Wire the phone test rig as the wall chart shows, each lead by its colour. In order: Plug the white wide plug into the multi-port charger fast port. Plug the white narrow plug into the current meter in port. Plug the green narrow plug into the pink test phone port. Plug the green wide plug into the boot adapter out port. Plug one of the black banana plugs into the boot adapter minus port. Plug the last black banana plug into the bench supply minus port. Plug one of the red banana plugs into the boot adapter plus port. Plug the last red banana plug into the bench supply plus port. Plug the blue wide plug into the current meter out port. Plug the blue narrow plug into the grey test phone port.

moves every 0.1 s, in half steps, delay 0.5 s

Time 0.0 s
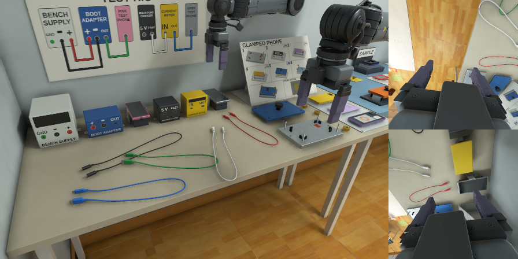C532 R522580506500600500459500591094e600526552 L579578400500600500459500591094e658531445

hold
R515498496505498505500 L511500503493500506500
R542496486514496513500 L528502511483500513500
R571498480518496520500 L551506519474500520500
R586496472519494524500 L562504522470500527500
R592494466517492524500 L568500527467502532500
R592494466514492521500 L571498530468502534500
R592494466509492518500 L574500534470502533500
R590492465502492516500 L574498536472504533500
R589494463498492515500 L574498536477504531500e617428404
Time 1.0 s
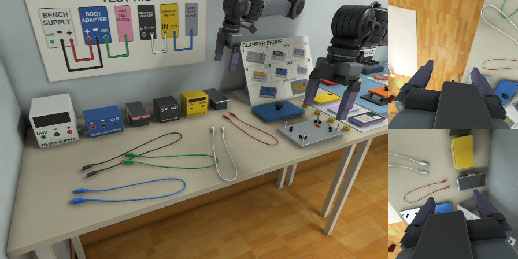C532 R538578500483598513457480588094e604531561 L591578405482596479458512590094e680538449

R589494461494490514500 L577500537481504530500e586438443
R586492464491490511500 L577502539483504530500e575452479
R586492464486490510500 L578500537485504527500e573458501
R588492459482490509500 L576498535488504526500
R586494460477488508500 L574500536492504525500
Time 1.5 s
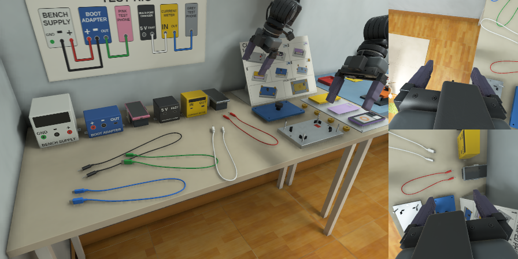C532 R565577491465592515454469583094e602531570 L611577415454578457455522586094e721527431

R586494458472488505500 L574500536494506524500
R586492458470486504500 L573500538496508524500
R575492463472488504500 L563500533500508521500
R557496472476490504500 L546500525500506515500
R532496481484494502500 L525500516500502508500
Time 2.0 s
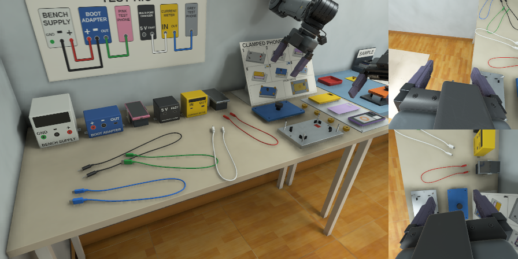C532 R587575482456590498449477583094e598529571 L631577425437560451453520586094e741514430

R512498492 L510502508
L502502501501500502500
hold
R500500500500498500500
hold
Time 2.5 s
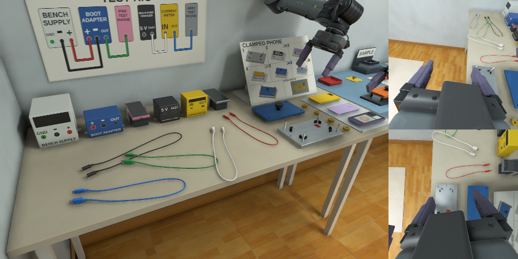C532 R605574473454584473442494581094e591524568 L646577433425548455455513588094e751505430

hold
B501501498
B504505492
B509510484
B513515476
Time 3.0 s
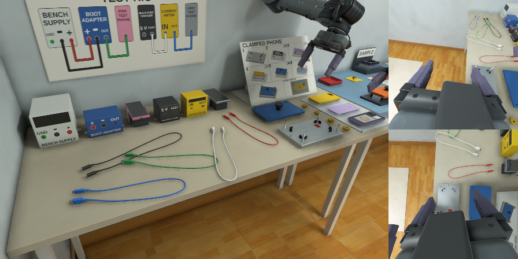C532 R605574473454584472441494580094e591524568 L646577433425548455455513588094e751504430

B517520469
B521525462
B525529455
B529532449
B532535443
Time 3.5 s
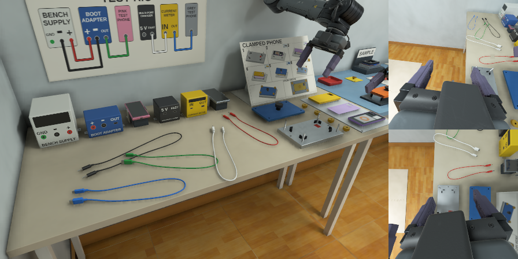C532 R601574471453584475445494583094e592524567 L640577429423548458459513590094e745504422

B535538438
B538541433
B540544429
B542546425
B544547423
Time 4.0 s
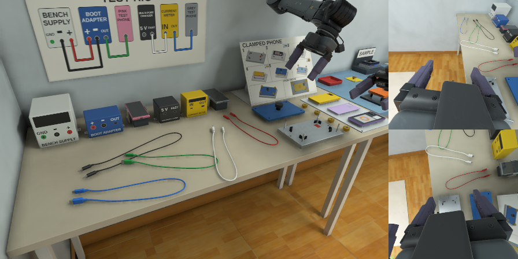C532 R586574464449585484461494592094e593524560 L616577416416548473476513596094e718504390

B546548421
B546549420
B546549419
B546549420
R499500502 B546548421
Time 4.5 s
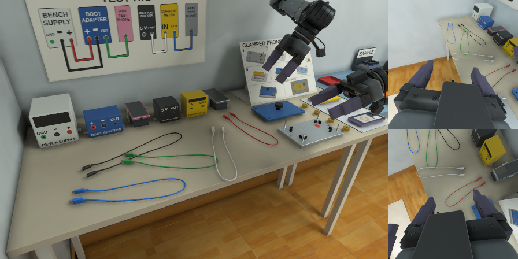C532 R560574460447585498488494599094e594524550 L576577405412548497504513599094e666504352

B545547423
B543545425
B540544428
B538541433
B535539437
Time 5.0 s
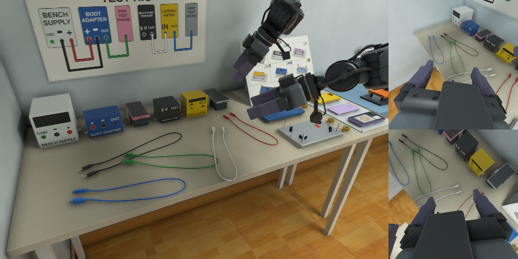C532 R530574464449585515519494598094e591524539 L528577407416548525534513593094e598505329

B532536442
B529532448
B526528455
B522524461
B517520468
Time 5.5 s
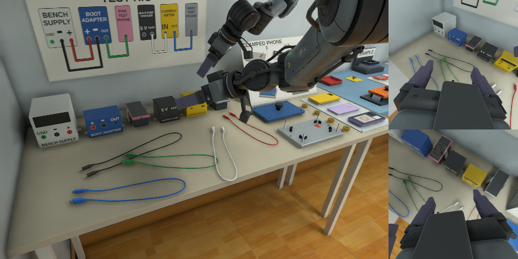C532 R507574475455585528545494589094e586524531 L490577421425548547558513580094e535504326

B513516475
B509511483
B505506491
hold
hold
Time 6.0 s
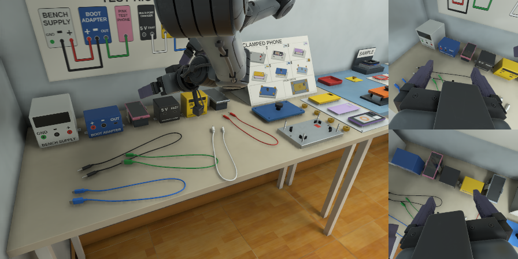C532 R494574485460584536559494580094e581524527 L468577434434548558571513569094e497504334

hold
hold
hold
R500508500e500508500 L500508500e500508500
R500524500e500524500 L500524500e500524500
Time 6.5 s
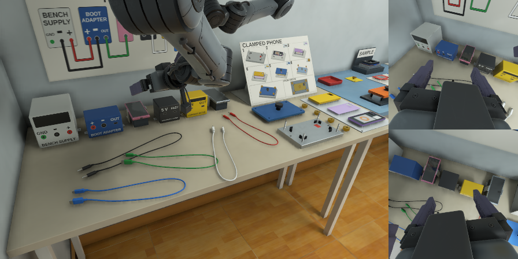C532 R492574487461585537562494578094e580524526 L464577437436548561573513567094e490504336

R500540500e500538500 L500540500e500538500
R500548500e501542498 L500548500e502544501
R500550500e501542498 L500548500e503544503
R500542500e500540500 L500542500e500540500
R500530500e499538502 L500532500e498536499
R500516500e499528502 L500516500e497524497
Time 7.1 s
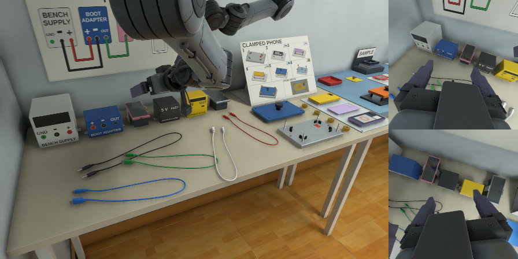C532 R492579488461584537562494578094e580529526 L464583437436548561573513567094e490509336

hold
hold
hold
hold
R519516493493514498460
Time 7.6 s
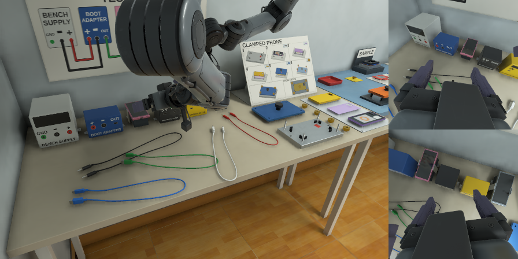C532 R492589487461585537562494578094e580539526 L464592437436548561573513567094e490520336

R536534486484528494460
R548546479479538491460
R552552477475544492500
R552554477473544493460
R552554477473544491460
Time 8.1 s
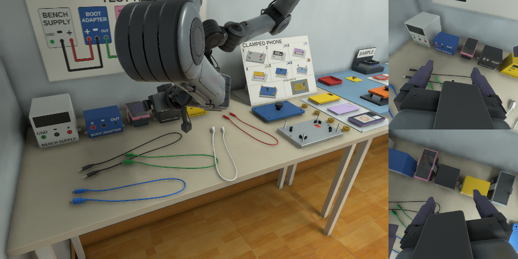C532 R492589487462585537563495577094e581540525 L464592437436548561573513567094e490520336

R550554478473544491468
R546556477471544491500
R544562478470544490500
R541564476472540489500
R531558483481530493500
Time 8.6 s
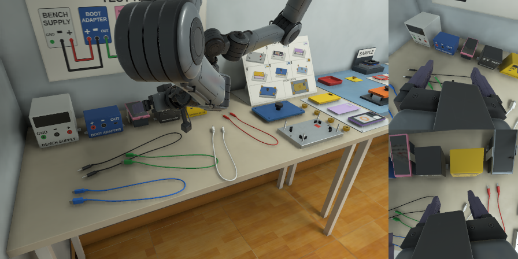C532 R506603482482595527588503548054e593550510 L464592437436548561573513567094e490520336

R518548491488518495500
R508526498495508497500
R501508498
R501502502
R501500502500500500500
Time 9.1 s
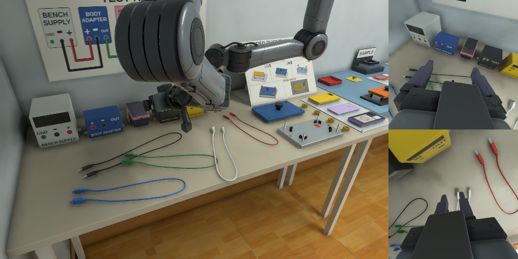C532 R519621475499600503600501506029e606555483 L464592437436548561573513567094e490520336

R500500500
hold
R500502500
R500516500500496500500
R500530500500494500500
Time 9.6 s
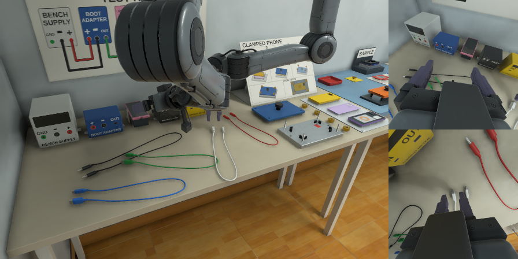C532 R520625475500600500600500502029e606555478 L464592437436548561573513567094e490520336

R500536500500494500500
R499536502501494502500
R499528502
R500516500
R500506500
hold
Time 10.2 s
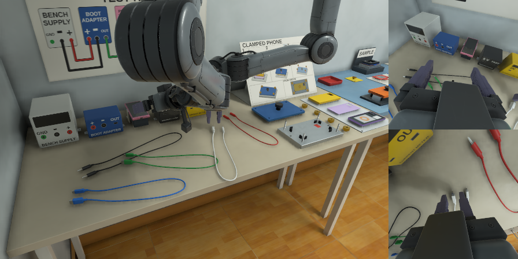C532 R520629475501600500600499505029e606554475 L464592437436548561573513567094e490520336

hold
R500500500500500500471
hold
hold
hold
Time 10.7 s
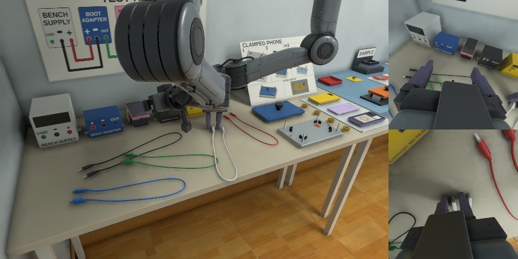C532 R520635475500600500600500507029e605554473 L464592437436548561573513567094e490520336

hold
hold
hold
hold
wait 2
R496472499500496506500 L518506505501510489460
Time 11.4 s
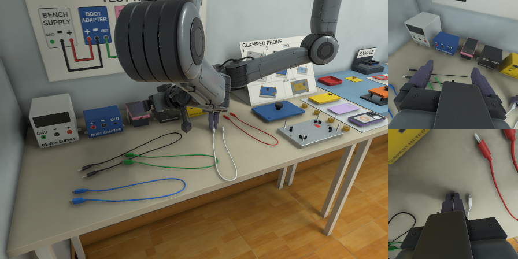C532 R520635475500600500600500507008e605554473 L464592437436548561573513567094e490520336

R491446496502492514500 L538510510502520479460
R483440490504484524500 L549514513503524472460
R478446487505478532500 L556518516503528466460
R475454484504476536500 L559516517502530462460
R472462483504476538500 L558516515502528460466
R472468483504476538500 L560518515502526460500
R475474484502476539500 L561518517502526460500
R474476482502476539500e540486489 L559516517501524458500
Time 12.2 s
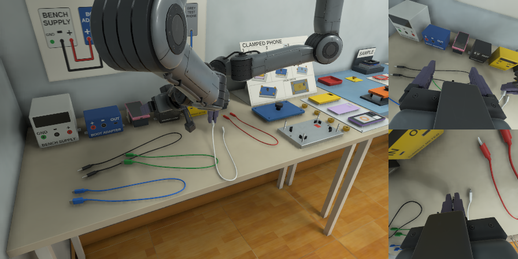C532 R517622473482598502597517519008e614554475 L475595440459557571585495553063e479513335

R474476480502476539500e533490507 L555518518499524459500
R474480480500474539500 L556520524499524459500
R476482480498476538500 L557522526497522459500
R483486482498480530500 L547522527497518468500
R488490487500486521500 L532520524499512480500
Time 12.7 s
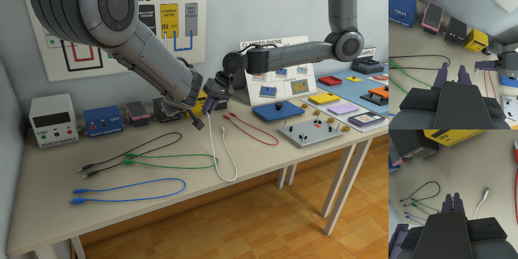C532 R510614469452587497580546539008e626550469 L489600444497563577587464533029e465508339

R492494494499492511500 L517512516
R498500499499496504500 L506504507
hold
R500500500
hold
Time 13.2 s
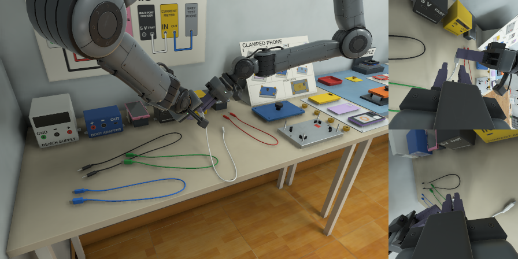C532 R504609464428568485552567553008e631549474 L503605451532559574575437518029e463516345

hold
L505508509
L510516520
L513520525
L512520522
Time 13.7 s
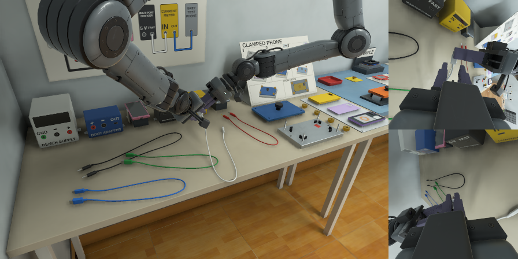C532 R503608463426565482548569554008e631549475 L505607452534559573574435517029e463517346

L509514516
L505508511
L502504506
hold
hold
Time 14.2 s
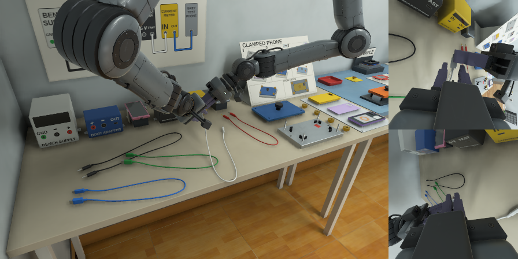C532 R503609463426565482548569554008e631549475 L507611458534559573574435517029e466523349

L499500498500500500471
hold
L500500500
hold
hold
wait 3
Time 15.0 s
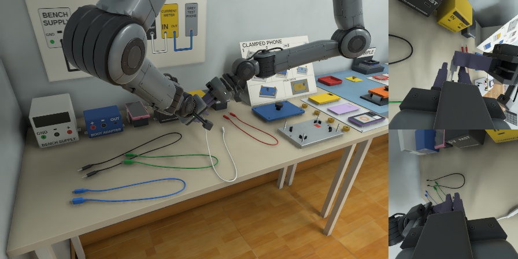C532 R503609463426565482548569554008e631549475 L508612459534559573574435517029e467524350

R500500500500500500521
hold
hold
hold
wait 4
R509494502
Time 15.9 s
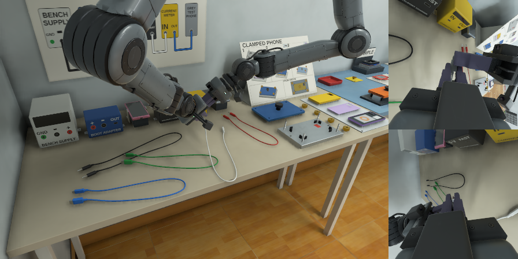C532 R503609463426565482548569554019e631549475 L508612459534559573574435517015e467524350

R522480506
R542466511501500498500
R557458520502500493500
R564464530506502484500 L489504505495498504500
R561482541513504472500 L466508511483496513500
R554496547517504464500 L446510515471496523500
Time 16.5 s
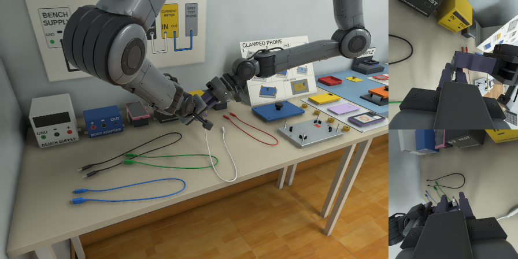C532 R504607464426565482548569554029e633548475 L508612459534559573574435517015e467524350

R547504551519504462500 L436512516464498528500
R545506552518504460500 L434514518461498531500
R547508549517504458500 L436516517460498534500
R544508548517504458500 L437518519460500536500
R544508548517504458500 L438518523462500535500
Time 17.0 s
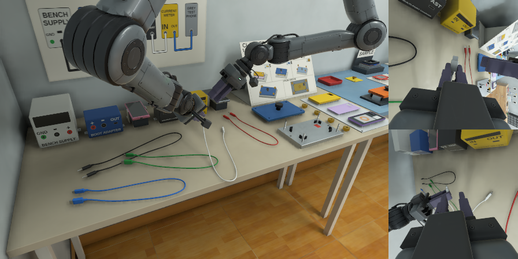C532 R522599473440580491561553558029e644543479 L501613461527570566579445526015e465525352

R540508547517504462500 L445518527467500530500e502544574
R531506537513504472500 L459518526475500521500
R518504520507502481500 L476514517485500512500
R508502506 L491508507
hold
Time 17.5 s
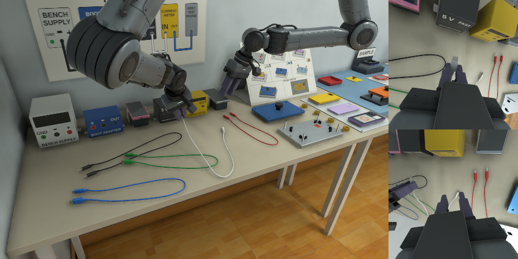C532 R533601485471595505576520562029e638545495 L485617465502592539590481540015e463533366

R500500500499500498500
hold
hold
hold
hold
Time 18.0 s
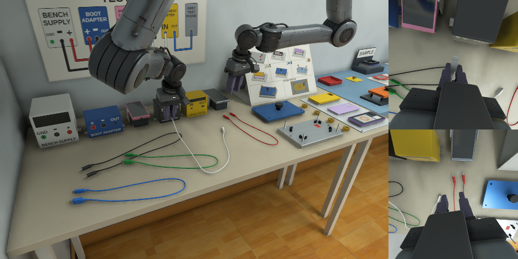C532 R539602492489598514579500561029e633545503 L477621470489597523591500542015e464539376

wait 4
L520506513
L540512526
L544520538
L533526543
L517522539
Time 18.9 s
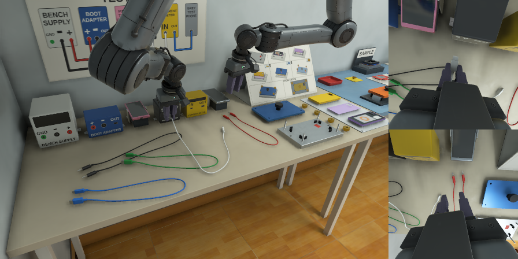C532 R539602492490599514579500561029e633546502 L477621470489597524591500541015e464539376

L502510531
L495504520
L494500514
L497500511
L496500509
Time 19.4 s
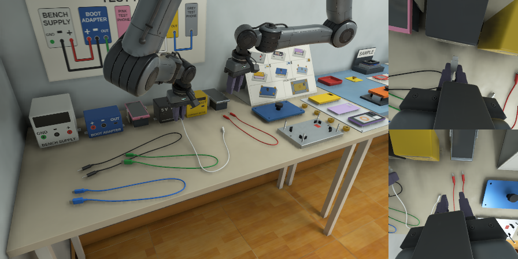C532 R539602492490599514579500561029e633546502 L486626479489597523591500541015e468544386

L494500510
L494498510
L494498510
L495498512
L495498512
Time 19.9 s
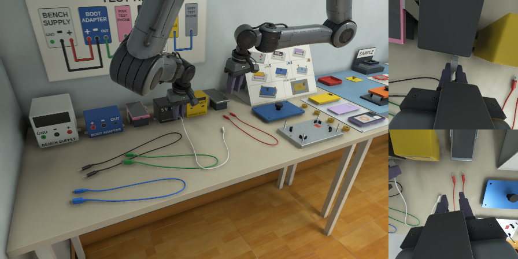C532 R539602492490599514579500561029e633546502 L484627484489597524591500541015e469546389

R499500502
hold
hold
L494498516
L491498521
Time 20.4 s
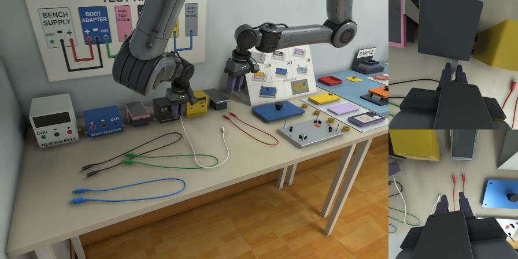C532 R539602491490599514579500561029e633546502 L484627485489597523591500541015e470546390

L490496524
L488496526e494498516
L490496524
hold
L495498512
L499500502
L501500498
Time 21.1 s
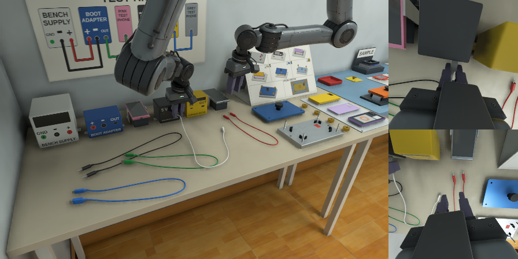C532 R539602491490599513579500561029e633545502 L483626486490597522591500541015e470546392

L502500493
L504500493
hold
hold
hold
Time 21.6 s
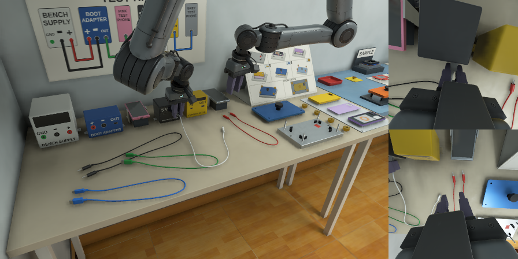C532 R539602492490599514579500561029e633545502 L483627486489597523591500541015e469546391

L504500493500502500514
hold
L504500493498500499500
hold
hold
hold
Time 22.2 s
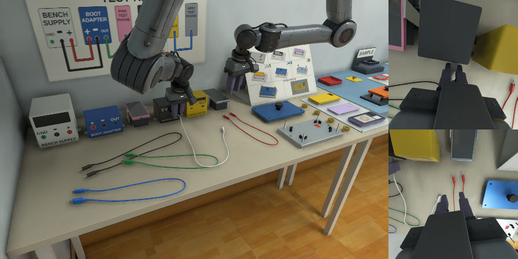C532 R539602492490599514579500561029e633545502 L483627486489596524591500541015e469545391

R496506495500506500500 L498496501
R491516484499518498500 L500490500
R485526475496530495500 L501482498
R479534470493538496500 L501476496
R480538464491540496500 L502474493
